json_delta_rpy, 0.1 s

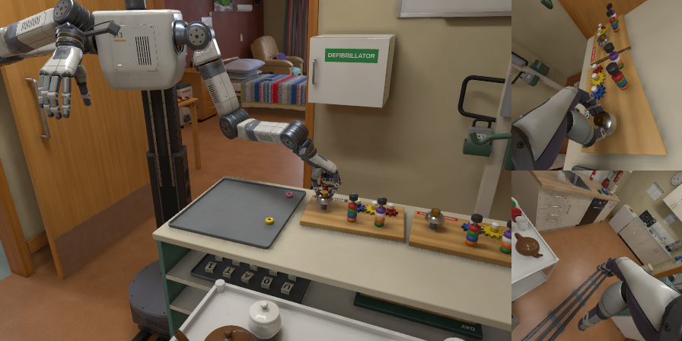R 625 20 448, 0 0 -100, 100 0 0, 96, tips 15 -12 123, 21 106 124, 4 106 125, -13 107 122, -28 104 102. L 344 660 87, 1 0 -100, 4 -100 0, 27, tips 16 -26 124, 24 -68 125, 6 -68 125, -10 -40 65, -21 -38 58. Base. Camera 1474 485 640, -92 -5 -39, -4 100 -2

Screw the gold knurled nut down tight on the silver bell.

{"left": {"rotation": {"roll": 0.0, "pitch": 0.6, "yaw": 10.7}}}
